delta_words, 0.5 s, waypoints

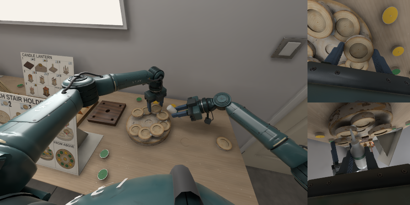R 103 417 385, -85 49 17, -19 0 -98, 28. L 10 467 473, 0 100 0, 83 0 55, 69. Base. Head 12 42. Camera 541, 0 67 74, 100 0 0

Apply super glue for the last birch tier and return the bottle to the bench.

R left 2 close 28 L left 1 up 3 tipaway 0 open 19 B500500500
